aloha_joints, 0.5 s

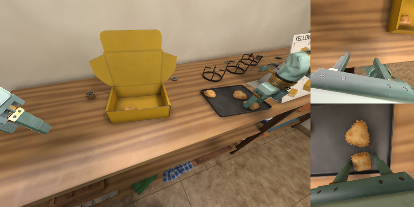R joints 121 83 -101 93 -119 101 -32, 514 -524 20, 13 2 -99, 19 -98 0, 69. L joints 151 66 -101 134 -106 116 19, 408 261 160, 17 0 -99, -17 -99 -3, 70. Torso joints 154. Base. Camera 236 -12 367, 70 -11 -70, -15 -99 0
[2.632, 1.159, -1.759, 2.345, -1.852, 2.030, 0.336, 0.63, 2.116, 1.452, -1.770, 1.620, -2.084, 1.759, -0.565, 0.63, 0.154, 0.000, 0.000, 0.000]

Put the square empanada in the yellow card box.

[2.632, 1.159, -1.759, 2.345, -1.852, 2.030, 0.336, 0.63, 2.116, 1.455, -1.768, 1.624, -2.085, 1.760, -0.564, 0.56, 0.154, 0.000, 0.000, 0.000]
